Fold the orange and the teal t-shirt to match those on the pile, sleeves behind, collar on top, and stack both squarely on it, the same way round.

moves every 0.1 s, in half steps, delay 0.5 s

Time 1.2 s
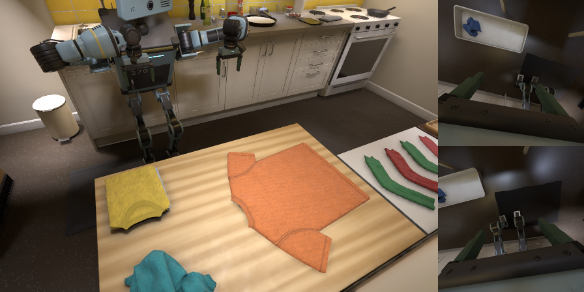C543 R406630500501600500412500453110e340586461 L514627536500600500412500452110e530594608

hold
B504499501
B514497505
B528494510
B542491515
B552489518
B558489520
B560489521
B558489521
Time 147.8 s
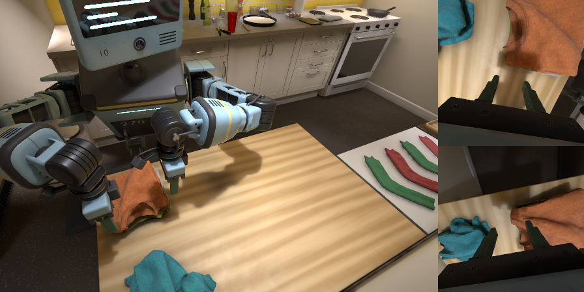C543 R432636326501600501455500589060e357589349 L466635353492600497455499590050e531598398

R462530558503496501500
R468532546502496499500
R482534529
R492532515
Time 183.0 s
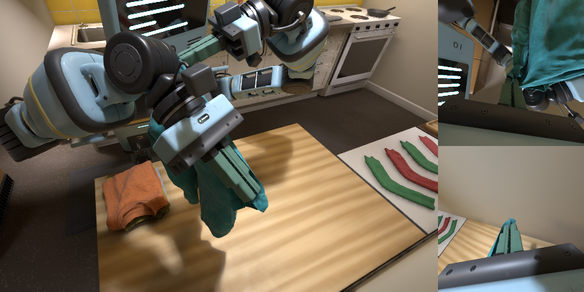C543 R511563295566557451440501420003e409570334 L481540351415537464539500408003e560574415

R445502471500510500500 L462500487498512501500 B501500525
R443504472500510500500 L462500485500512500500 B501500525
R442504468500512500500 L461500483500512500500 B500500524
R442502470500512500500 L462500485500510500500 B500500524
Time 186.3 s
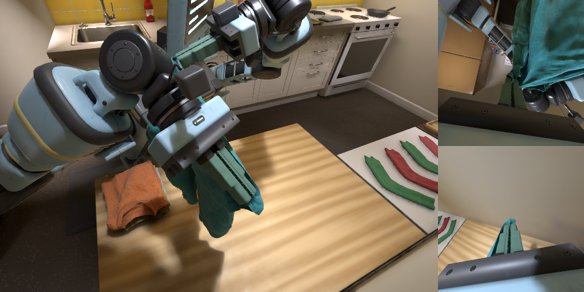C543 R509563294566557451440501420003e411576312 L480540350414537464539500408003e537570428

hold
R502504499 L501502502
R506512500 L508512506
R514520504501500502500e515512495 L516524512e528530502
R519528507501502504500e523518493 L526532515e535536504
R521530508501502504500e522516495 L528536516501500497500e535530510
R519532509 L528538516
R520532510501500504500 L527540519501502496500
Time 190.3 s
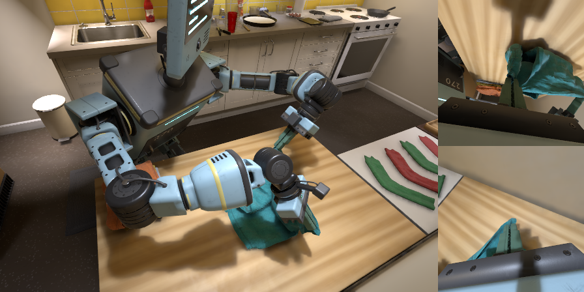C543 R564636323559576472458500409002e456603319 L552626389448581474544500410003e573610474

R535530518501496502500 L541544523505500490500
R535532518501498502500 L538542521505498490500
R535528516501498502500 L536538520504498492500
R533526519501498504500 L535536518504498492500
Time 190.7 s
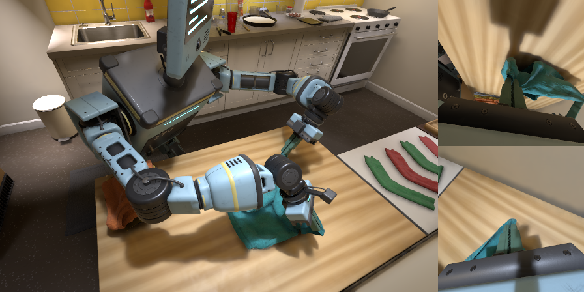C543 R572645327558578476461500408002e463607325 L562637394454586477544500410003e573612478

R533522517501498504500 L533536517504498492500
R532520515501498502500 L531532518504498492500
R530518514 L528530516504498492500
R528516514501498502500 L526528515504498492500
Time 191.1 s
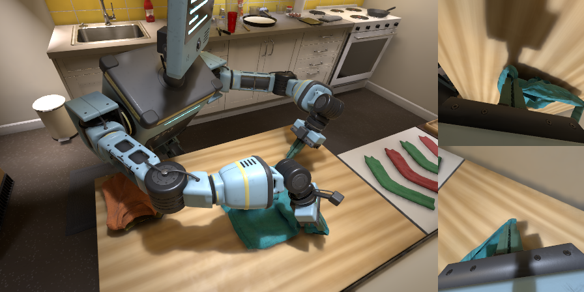C543 R579652331557579478463500407002e470609332 L570646398461590480545500411003e574614482

R527514512 L523526514
R525514511 L521522512503500495500
R514508506 L513512507
hold
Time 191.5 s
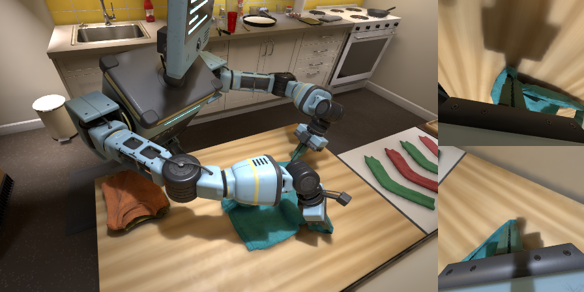C543 R586657335555581479465500406002e478612341 L577653402466592482546500411003e573616484

R499498498 L500500500
hold
hold
hold
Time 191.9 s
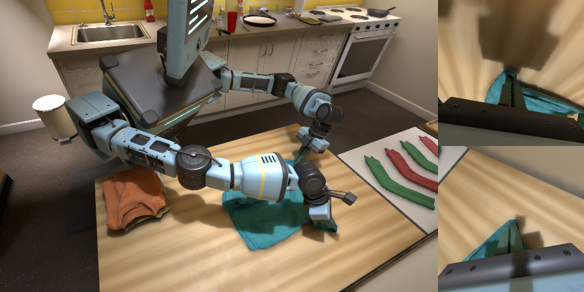C543 R591660338554582480466500406002e484614352 L582659405469594483547500412003e573618485

hold
L501504502502500499511
L501508504502500499523
L504508505
L506504505500500500510
L506498505
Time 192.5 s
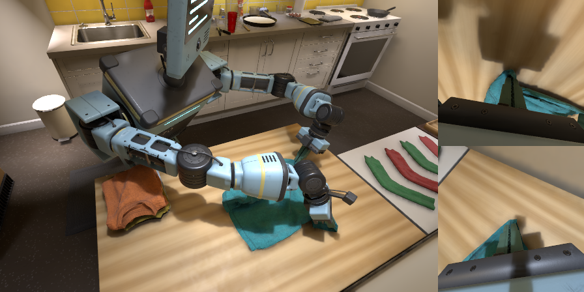C543 R591660338554582480466500406002e484614354 L582659405470594483547500412003e573618485

L503494503
L503494501
hold
hold
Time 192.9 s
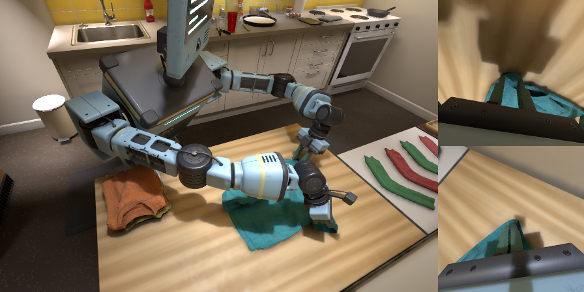C543 R591660337554582480466500406002e484614354 L582660405470594484547500412030e573618486

hold
hold
L501490504499502498503
L502478508501506497503
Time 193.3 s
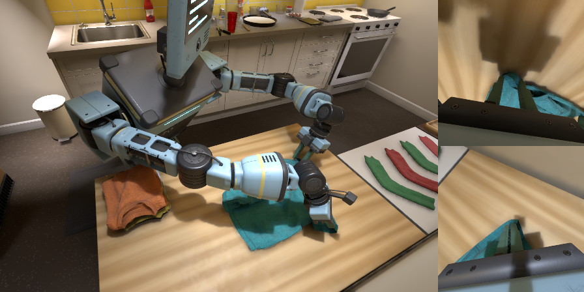C543 R591660337554582480466500406002e484614354 L583659406470594484547500412030e573618486

L502468508503510495500e501476497
L502464506503512495497
L501464508504514492500
L499464509504516492500
L496464508502516493500
L494464508502518493500
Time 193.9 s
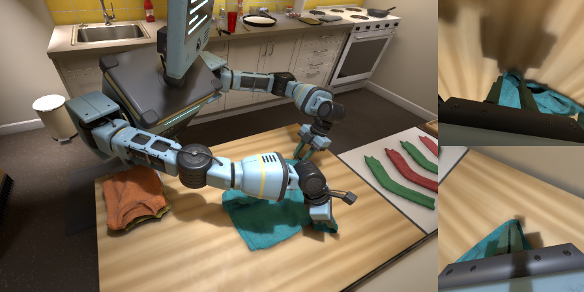C543 R591660338554582480466500406002e484614354 L583656407471594486544500410033e573617486

L490464507502522493500
L485464505502524493503
L480464502501526491500
L475466502501528491500e498468494
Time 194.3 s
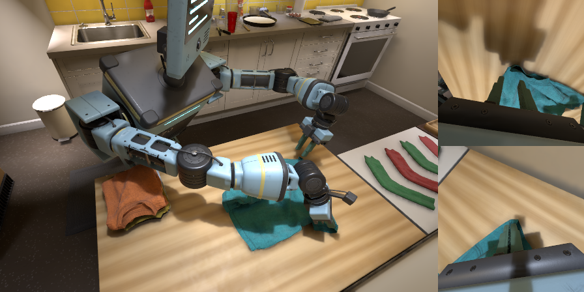C543 R591660337554582480466500406002e484614354 L583648409474596491534500406030e574612485

L468466500501530491500e497462497
L464464499502532493500e496464495
L460468498500534494500e497470490
L458472494500534494500e494464494
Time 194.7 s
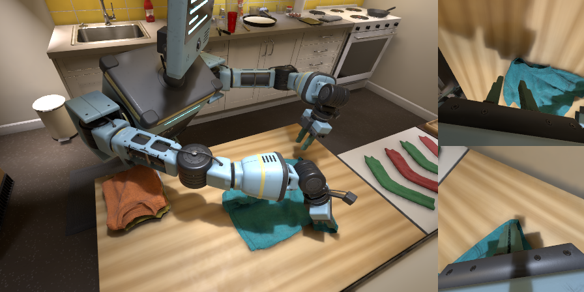C543 R591660337554582480466500406002e484614354 L581640410479598496519500402033e574609484

L456476493499534492500e493462492
L456480495498534492500e494468494
L458484494498534494500e494474495
R500500500 L460490494499532496500
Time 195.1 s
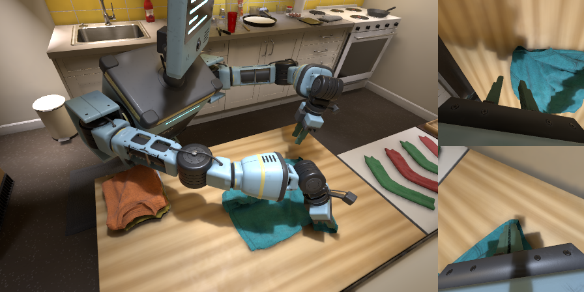C543 R591660337554582480466500406002e484614354 L574633410485599501496500400033e573602483

L460494494499532496500
L461496496497532497500
L463498495497532497500
L462498493497532497500
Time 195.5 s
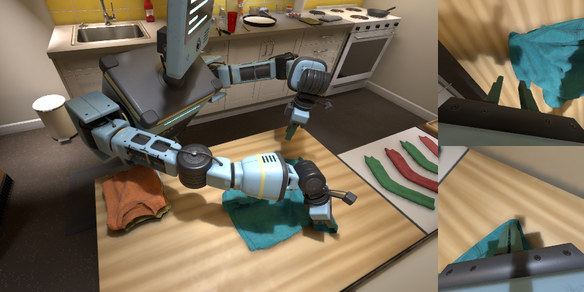C543 R591660337554582480466500406002e484614354 L565628409491600503470500405033e572594481

L462498491497530497500
L462498493497528499500
L465498494499528498500
L464498493499526498500
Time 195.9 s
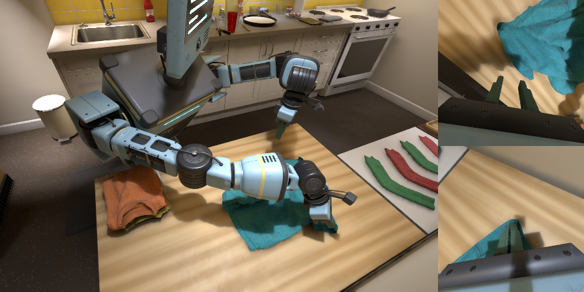C543 R591660337554582480466500406002e484614354 L556627407495600503448500415033e571592479

L466498492497524499500
L468500493497524499500
L471500495497522499500e496492489
L473500494498520501500
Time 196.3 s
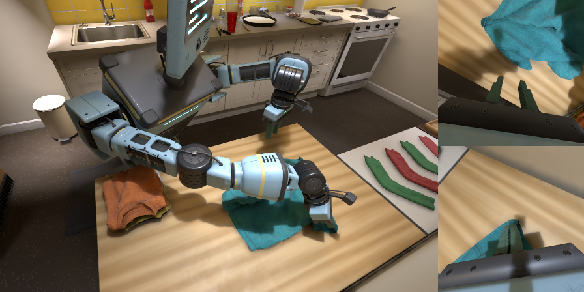C543 R591660337554582480466500406002e484614354 L548626406498600502431500428033e571592476

L477500495498518501500
L482500495500514500500
L489500497500508500500
hold
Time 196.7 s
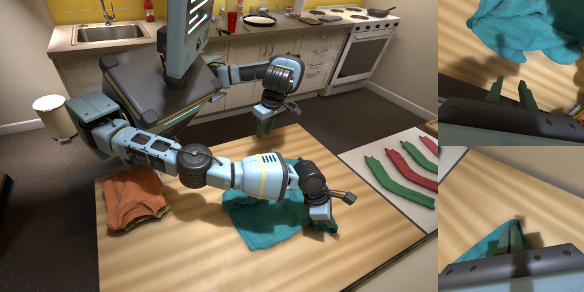C543 R591660337554582480466500406002e484614354 L541626404500600501418500442033e570591472

L500500500
hold
L501504497500500500503
L501526491500504500500
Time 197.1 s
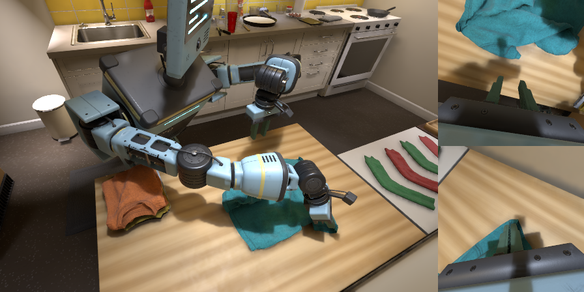C543 R591660337554582480466500406002e484614354 L536626403500600500412500452033e570590470

L503552484500510500500
L507574477500514500500
L509582474500514500500
L507578475500514500500e504538486
L504562480500512500500e500524487
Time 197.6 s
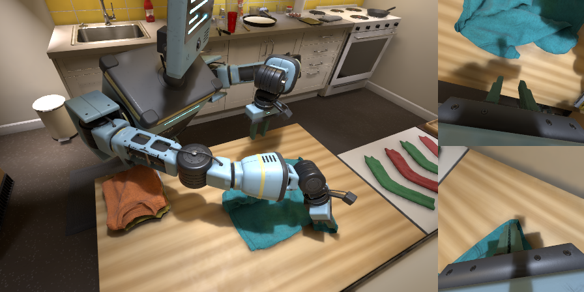C543 R591660337554582480466500406002e484614354 L536626403500600500412500453036e570591469

Re503500501 L503536489e502514493
L501512496497502499500
hold
hold
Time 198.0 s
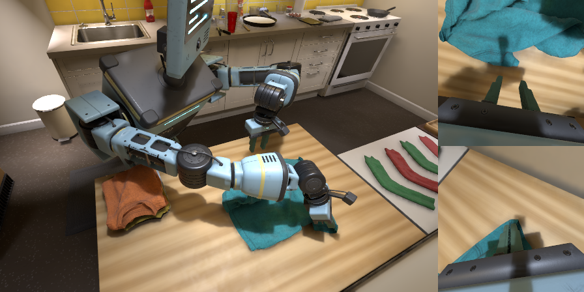C543 R591660337554582480466500406002e484614354 L537641398500600501408500461036e571599466

R500500500501500502500
hold
L503506501
L502516499
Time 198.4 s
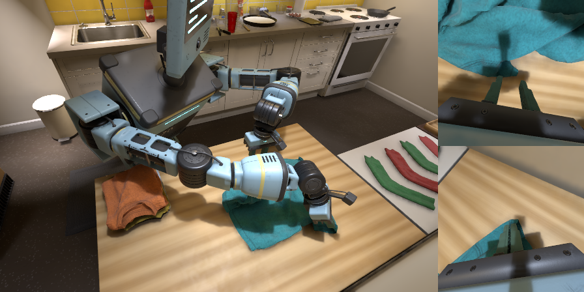C543 R591660338554582480466500406002e484614354 L538650396500600500406500466036e571602464

L500526500
L500534500
L500536500
L502536499
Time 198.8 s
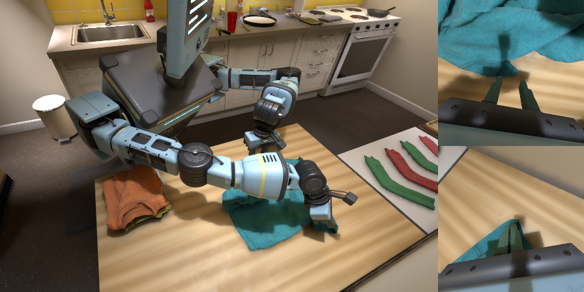C543 R591660337554582480466500406002e485614355 L538649395500600500406500466036e571602465

L502534499
L502530499
L500522500
hold
